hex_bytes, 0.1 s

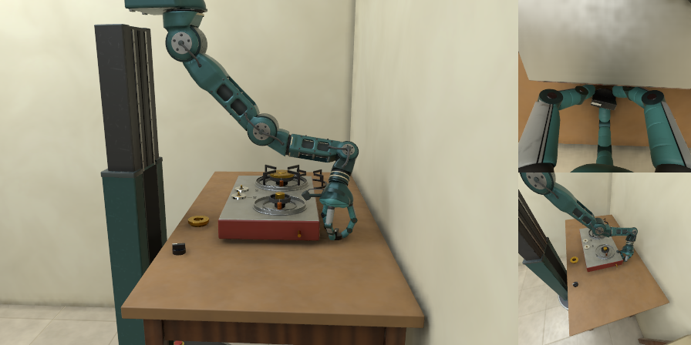R 226 509 1263, 0 100 0, 51 0 86, 31, tips 0 -24 151, 19 11 152, -21 12 152. Base. Camera 527, 0 24 97, 100 1 0

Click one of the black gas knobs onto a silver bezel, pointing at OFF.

7FC8057C3800800800E718007E182682681282D7E381482B800800800
